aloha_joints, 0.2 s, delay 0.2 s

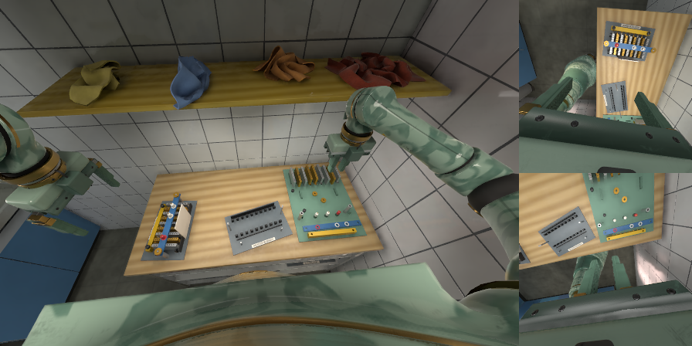R joints 49 50 -48 111 118 -134 97, 404 -279 472, 0 0 -100, 0 -100 0, 24. L joints 32 73 -26 133 132 -132 -2, 302 343 534, 1 0 -100, 98 -18 1, 110. Torso joints 680. Base. Camera 86 -7 891, 61 -6 -79, -10 -100 0
[0.564, 1.282, -0.449, 2.313, 2.304, -2.299, -0.041, 1.00, 0.850, 0.880, -0.837, 1.934, 2.058, -2.332, 1.700, 0.21, 0.680, 0.000, 0.000, 0.000]

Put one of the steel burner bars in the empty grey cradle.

[0.639, 1.327, -0.555, 2.316, 2.255, -2.202, -0.098, 1.00, 0.939, 0.929, -0.969, 1.938, 2.020, -2.193, 1.638, 0.21, 0.639, 0.000, 0.000, 0.000]
